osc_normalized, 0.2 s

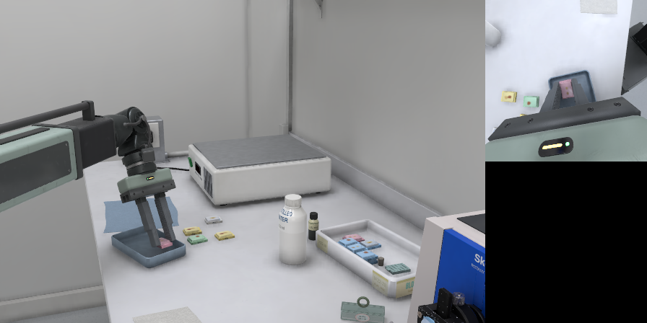R 622 -60 42, -18 -41 -89, -92 38 1, 27. Camera -274 -714 532, 85 44 -28, 45 -89 -1

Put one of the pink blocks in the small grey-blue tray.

[-0.002, -0.011, -0.067, 0.153, -0.061, -0.001, 0.59]
